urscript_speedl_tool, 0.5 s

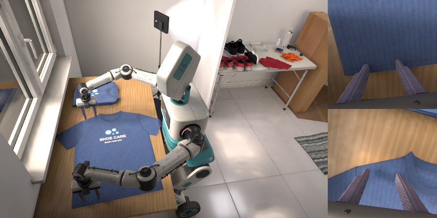R -478 1153 1131, 1 100 0, 97 -1 24, 62. L -330 1154 531, 0 100 0, 97 0 24, 62. Base. Camera 1951, 3 68 73, 100 -5 0

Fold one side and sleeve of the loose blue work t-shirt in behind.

speedl(in_tool([0.002, -0.001, 0.004, 0.00, 0.00, 0.01]), a=5) # right
rq_move(137) # right
speedl(in_tool([-0.001, 0.000, 0.002, 0.00, 0.00, 0.00]), a=5) # left
rq_move(136) # left
set_base([0.000, 0.000, 0.000])
